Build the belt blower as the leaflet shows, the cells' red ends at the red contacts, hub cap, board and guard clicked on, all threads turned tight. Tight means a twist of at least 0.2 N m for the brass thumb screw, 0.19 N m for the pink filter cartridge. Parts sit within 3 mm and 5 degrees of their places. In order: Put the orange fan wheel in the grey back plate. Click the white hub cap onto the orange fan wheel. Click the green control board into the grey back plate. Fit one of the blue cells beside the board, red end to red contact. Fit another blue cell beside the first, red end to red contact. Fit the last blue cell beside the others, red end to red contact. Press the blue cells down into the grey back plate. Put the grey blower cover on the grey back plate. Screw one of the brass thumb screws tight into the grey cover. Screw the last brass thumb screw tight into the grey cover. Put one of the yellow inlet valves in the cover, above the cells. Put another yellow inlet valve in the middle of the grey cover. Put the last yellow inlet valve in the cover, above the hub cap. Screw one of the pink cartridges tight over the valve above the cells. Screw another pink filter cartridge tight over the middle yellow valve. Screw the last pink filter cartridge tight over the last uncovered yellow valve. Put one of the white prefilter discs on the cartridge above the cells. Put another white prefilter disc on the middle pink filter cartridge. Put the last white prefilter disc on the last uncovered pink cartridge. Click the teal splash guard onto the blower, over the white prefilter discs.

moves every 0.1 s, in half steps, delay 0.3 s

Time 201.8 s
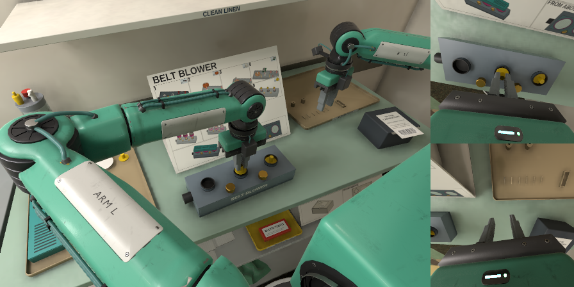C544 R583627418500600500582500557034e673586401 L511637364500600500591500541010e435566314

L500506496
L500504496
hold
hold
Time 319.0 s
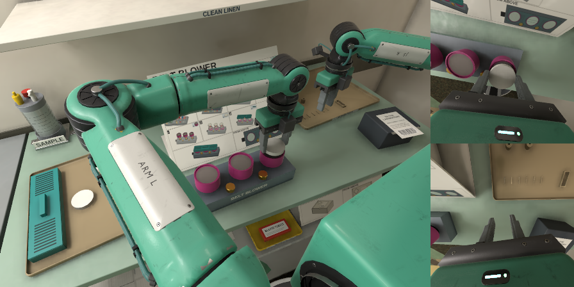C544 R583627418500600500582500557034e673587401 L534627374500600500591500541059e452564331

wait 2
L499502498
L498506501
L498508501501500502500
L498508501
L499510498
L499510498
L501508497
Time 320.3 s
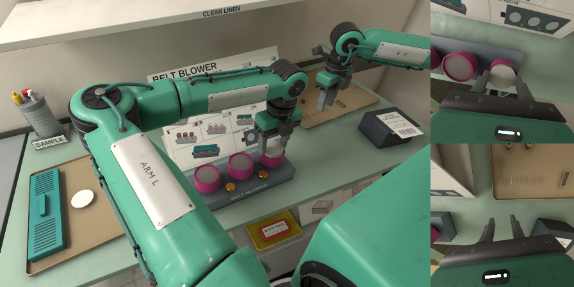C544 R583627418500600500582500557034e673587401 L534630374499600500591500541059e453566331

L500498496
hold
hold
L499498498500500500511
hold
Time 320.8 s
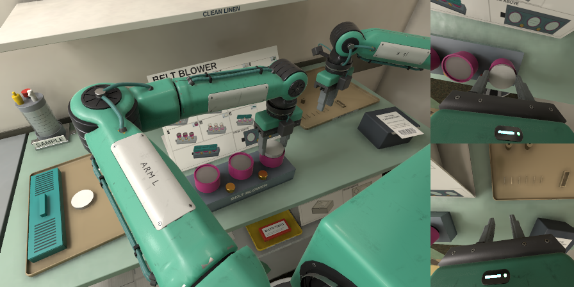C544 R583627418500600500582500557034e673587401 L534630374499600500591500541059e453566331

hold
hold
hold
hold
hold
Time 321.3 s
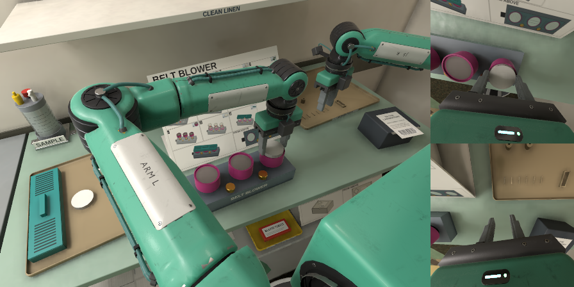C544 R583627418500600500582500557034e673587401 L534630374499600500591500541059e453566331

hold
L494476492500500500508
L480454487
L449448483
L416456479
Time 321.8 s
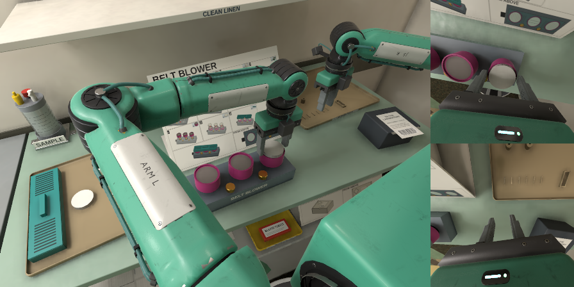C544 R583627418500600500582500557034e673587401 L534630374499600500591500541070e453566331

L389466483
L374474489e424498419
L369482493e430502416
L369488496500500500500e437508417
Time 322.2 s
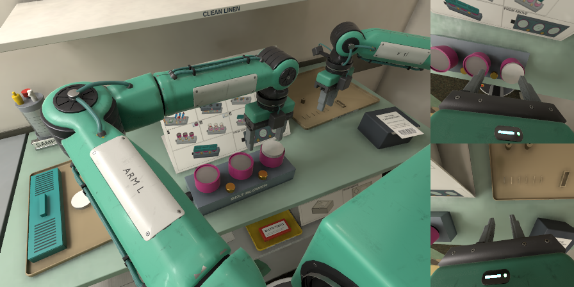C544 R584627418500600500582500557034e673587402 L524621371500600500591500541078e445562324

L369494500e447512424
L366496504e453516427
L367500505e461518434
L368504507e470516443
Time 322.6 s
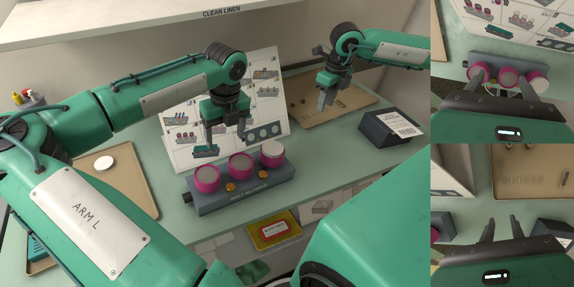C544 R583627418500600500582500557034e673587401 L497617370500600500591500541078e430562306

L368510509500500500500e476516452
L370512513e482518464
L371516514e488518475
L372520516e491516482
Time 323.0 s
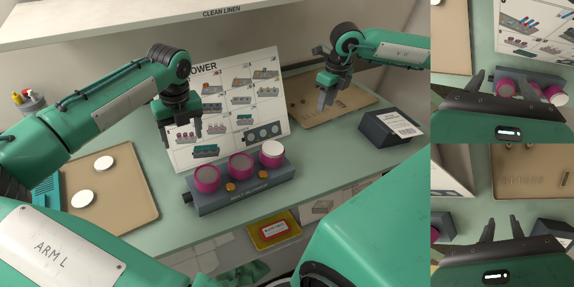C544 R583627418500600500582500557034e673586401 L469617371500600500591500541078e421565291

L374528520e496520496
L375534522e499518503
L380542523
L386550527
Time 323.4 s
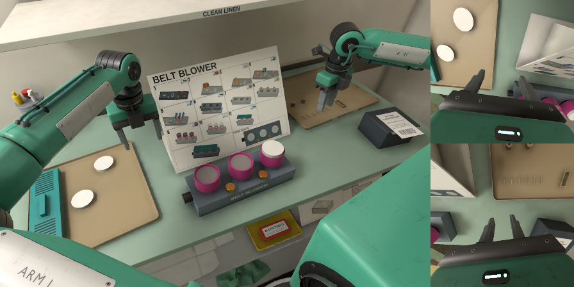C544 R583627418500600500582500557034e673587401 L445620373501600500591499541078e418569284

L401562529
L419568526
L447568519
L473560513
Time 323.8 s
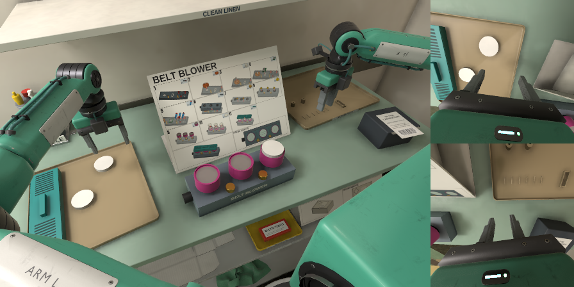C544 R583626417500600500582500557034e673587401 L416630379501600500591499541078e418574286

L490536507
L499512503
hold
hold
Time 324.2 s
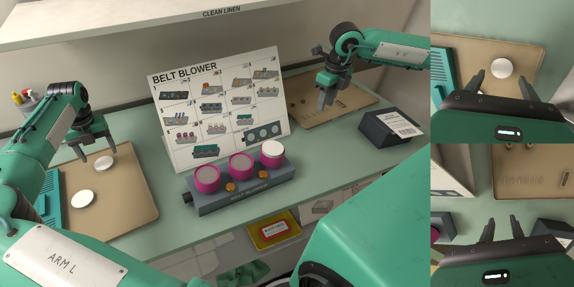C544 R583627418500600500582500557034e673587401 L403644383501600500591500541078e420581292

hold
hold
L502498499
L503498501
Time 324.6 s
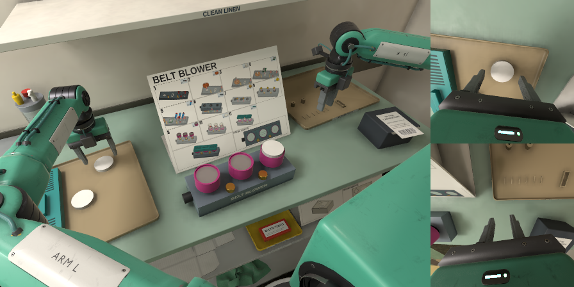C544 R583626417500600500582500557034e673587401 L403646383500600500591500541078e420582292

hold
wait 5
L500514496e503504505
L499528494e502508504
L499534494
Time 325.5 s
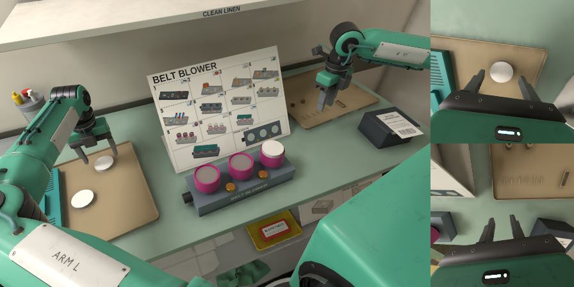C544 R583627418500600500582500557034e673587401 L403646383500600500591500541078e421582292

L501526497
L502514499
hold
hold
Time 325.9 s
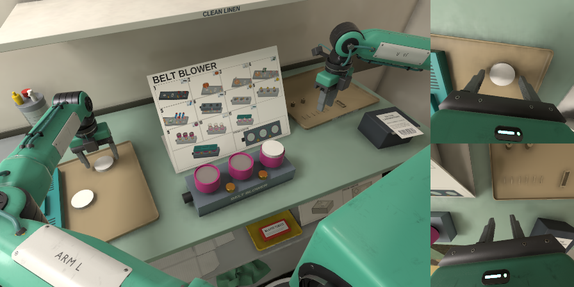C544 R583627417500600500582500557034e673587401 L403651383500600500591500541078e420583292

hold
L501498497500500500479
hold
hold
hold
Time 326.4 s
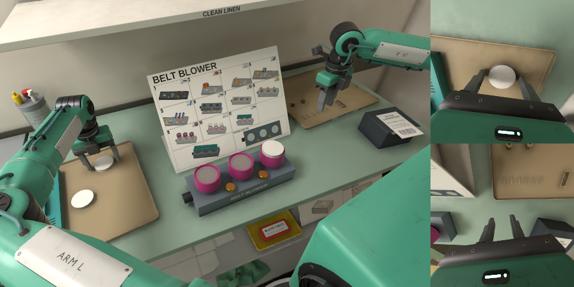C544 R583626417500600500582500557034e673587401 L403653383500600500591500541078e421584292

L503484496
L507462492
L526440485
L553432472
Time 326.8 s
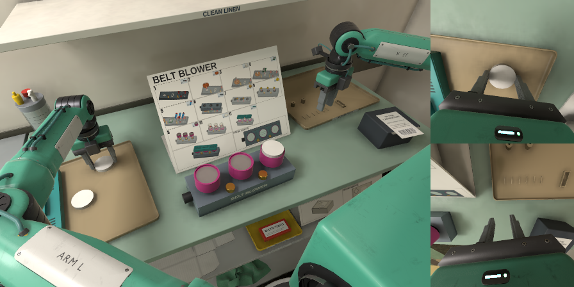C544 R583627418500600500582500557034e673587401 L403653383500600500591500541059e421584292

L580434463
L602440459e489468463
L617450458e492470470
L625460459e496478482
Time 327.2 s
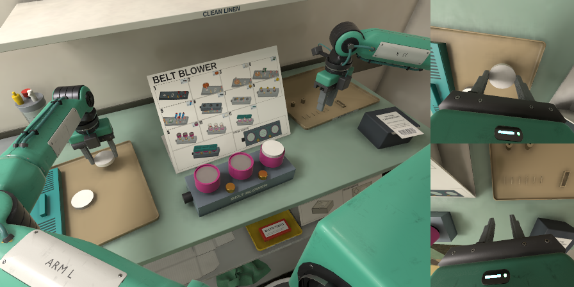C544 R583627418500600500582500557034e673587401 L407645381500600500591500541059e419580288

L628468461e499486494
L629472463e504488507
L631478467e507488519
L633482470e511488530
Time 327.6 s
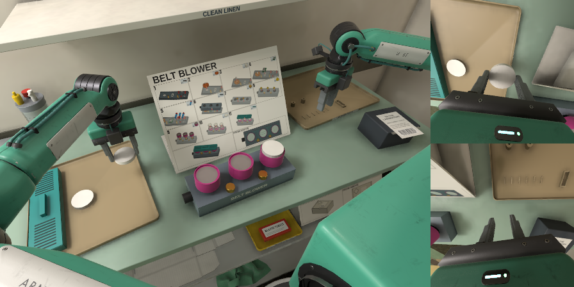C544 R583626417500600500582500557034e673587401 L428633373499600501591500541059e417574280

L633484472e516486541
L635486476e521486552
L634488478e529486564
L634492483e536486574
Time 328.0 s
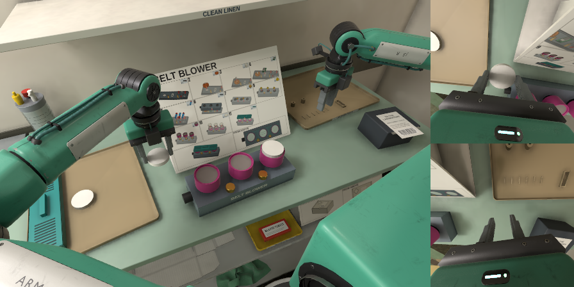C544 R583626418500600500582500557034e673587401 L455628367499600501591500541059e417571283

L630496487e541490578
L622498494e546490580
L606504501
L580510509
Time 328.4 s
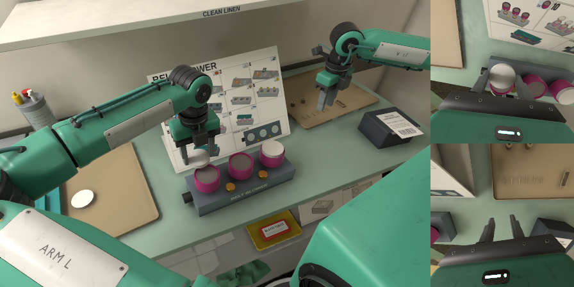C544 R583627418500600500582500557034e673587402 L486625362500600500591500541059e423567295

L549510509
L520504504
hold
hold
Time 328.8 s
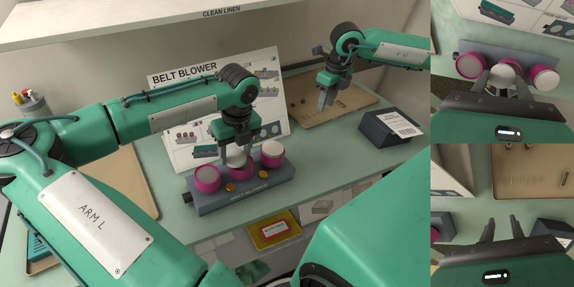C544 R584627418500600500582500557034e673587402 L507625363500600500591500541059e433566311

hold
hold
hold
hold
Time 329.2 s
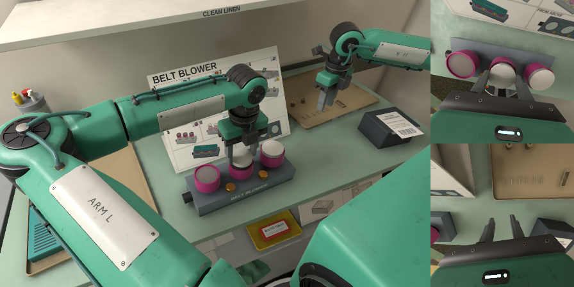C544 R583627418500600500582500557034e673587402 L511627364500600500591500541059e434566313

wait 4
L498502496
L498506496
L499508498
L499508498
L499510498
L500510496
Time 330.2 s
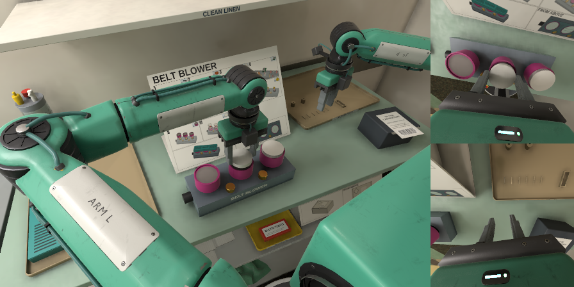C544 R584627418500600500582500557034e673587402 L511627364500600500591500541059e434567313

L500508496
hold
hold
L499500498499500503511
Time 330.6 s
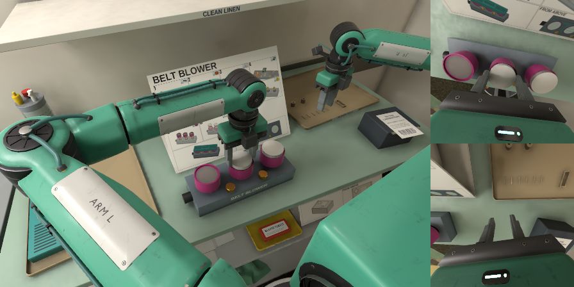C544 R583627418500600500582500557034e673587402 L511629364500600500591500541059e434568313

hold
L499500498500500500500
hold
hold
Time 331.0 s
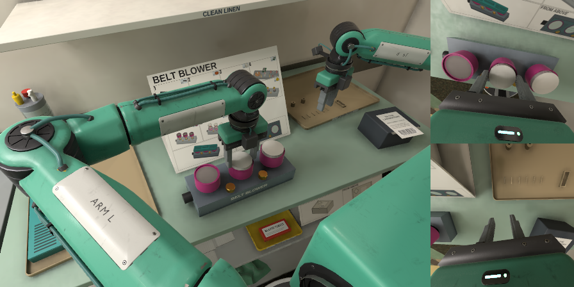C544 R583627418500600500582500557034e673587402 L511630364499600500591501541070e434568313

hold
hold
L492474497500500500503
L478454495
L446454491
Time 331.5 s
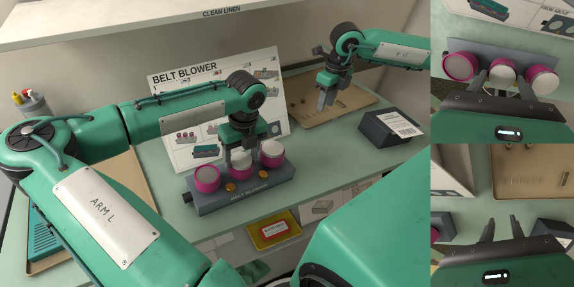C544 R583627418500600500582500557034e673587402 L511630364500600500591500541070e434568313

L411472486e455492431
L385490483e447504415
L373504482e449514409
L369514482e452522408
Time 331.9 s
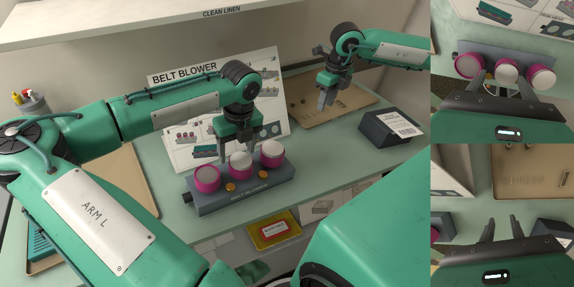C544 R584627418500600500582500557034e673587402 L506623363500600500591500541073e431565309

L369522482e461524412
L370526484e468524418
L370526484e474528424
L370526486e479524430
